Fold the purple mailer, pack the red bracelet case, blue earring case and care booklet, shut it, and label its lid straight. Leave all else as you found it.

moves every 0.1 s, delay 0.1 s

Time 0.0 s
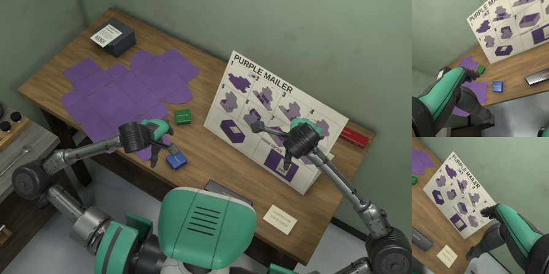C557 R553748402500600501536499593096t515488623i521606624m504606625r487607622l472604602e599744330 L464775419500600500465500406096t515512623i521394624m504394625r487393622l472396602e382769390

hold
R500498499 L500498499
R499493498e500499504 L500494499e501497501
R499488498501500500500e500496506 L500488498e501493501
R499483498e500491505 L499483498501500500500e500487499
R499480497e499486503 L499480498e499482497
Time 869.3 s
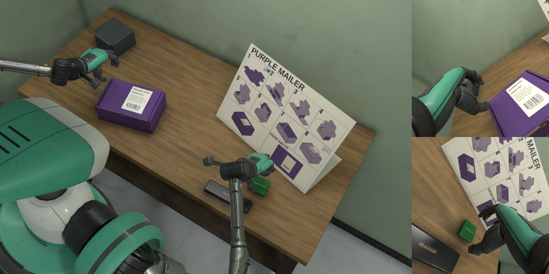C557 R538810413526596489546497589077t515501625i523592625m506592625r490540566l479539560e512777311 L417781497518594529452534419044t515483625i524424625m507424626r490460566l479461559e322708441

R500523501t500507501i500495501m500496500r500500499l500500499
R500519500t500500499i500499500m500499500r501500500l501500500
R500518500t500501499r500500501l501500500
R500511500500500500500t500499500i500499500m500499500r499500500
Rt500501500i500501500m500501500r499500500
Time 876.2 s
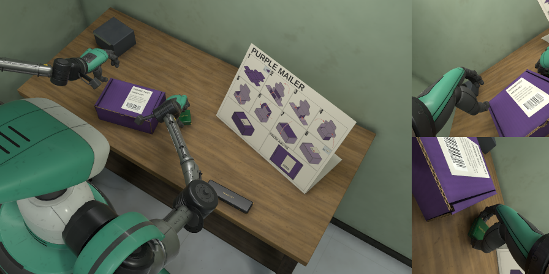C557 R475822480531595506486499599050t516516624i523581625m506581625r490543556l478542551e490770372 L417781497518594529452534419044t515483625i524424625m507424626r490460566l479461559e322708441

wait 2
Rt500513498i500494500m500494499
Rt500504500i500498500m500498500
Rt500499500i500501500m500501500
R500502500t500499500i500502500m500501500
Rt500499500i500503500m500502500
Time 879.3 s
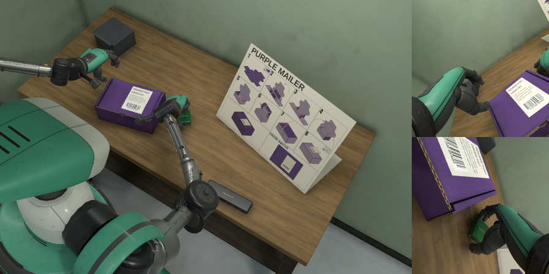C557 R475820480530595506486498599070t515505624i525592625m507588625r490540566l479539560e491769372 L417781497518594529452534419044t515483625i524424625m507424626r490460566l479461559e322708441

R509460483501504503500t500501500i499497500m500499500
R515468472502506504500t500504500i499499500m500498500e528497478
R521476462502508505500t500512500i500496500m500494500r500500498l500500498
R524481457502509506500t500502500i500498500m500499500r500500501l500501500
R525484456502510507500t500510500i500492500m500494500r500500499l500500499
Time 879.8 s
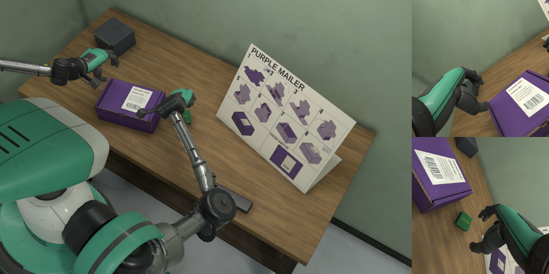C557 R480801468526596507494494600063t515510624i524589625m507586625r490540565l479539559e503767363 L417781497518594529452534419044t515483625i524424625m507424626r490460566l479461559e322708441

R525484456502510507500t500497500i500497500m500499500r500500501l500500501
R525484456502509507500t500498500m500498500
R524484455502509507500i500499500
R524484455503510506500t500501500i500497500m500498500e518496454
R525484455502510506500t500507500m500497500
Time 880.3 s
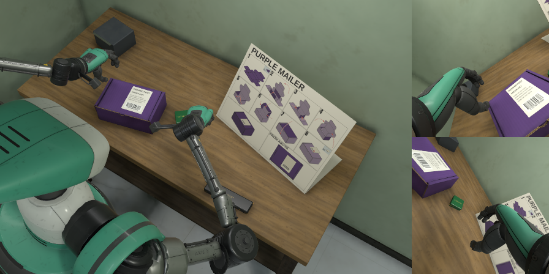C557 R493792445515598509512489599057t515511624i524584625m507583625r490540566l478539559e515770340 L417781497518594529452534419044t515483625i524424625m507424626r490460566l479461559e322708441

R525484456502510507500t500502500m500498500
R525484456502510507500t500506500i500496500m500497500
R523485459502509506500t501515498i499491499m500492499r500500498l501500498
R514491473501505504500t500499500i500499500m500499500r500500501l501500500
R505497490500502502500r500500501
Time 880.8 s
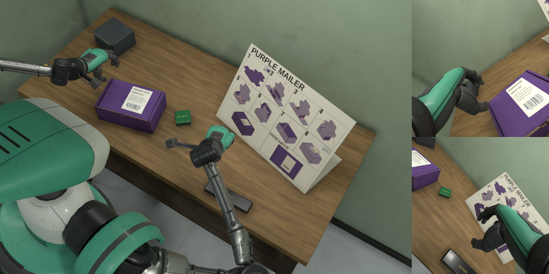C557 R505783422506599513530486594042t516520624i523577625m507577625r490540565l479539559e521764315 L417781497518594529452534419044t515483625i524424625m507424626r490460566l479461559e322708441

Rl500500501
hold
hold
hold
L514499503494500497500
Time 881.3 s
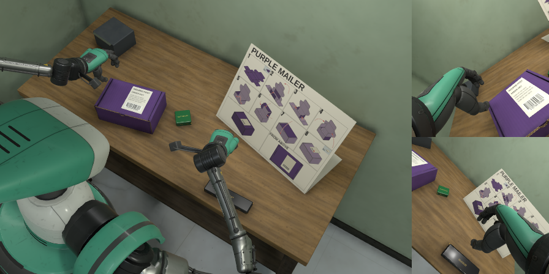C557 R506783420504599513532486594049t515515625i524579625m507579625r490540566l479539560e521763312 L417781497518594529452534419044t515483625i524424625m507424626r490460566l479461559e322708441

L527500508488500493500
L528502509487500493500
L523501508489499494500
L520499507491499494500
L520500507490499493500e509584505
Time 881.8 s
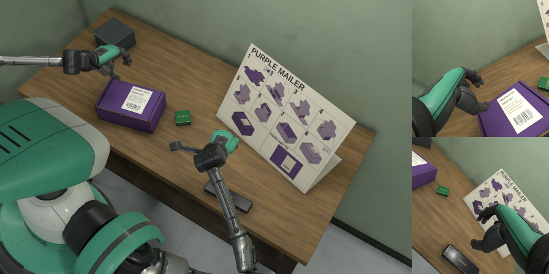C557 R507783420504599513532486594049t515515625i524579625m507579625r490540566l479539560e521763312 L428782500526596513455524414044t515483625i524424625m507424626r490460566l479461559e324722448

L525501508488500492500
L532502508486501492500
L536502509485500492500
L536502509485500491500
L535502508485500491500
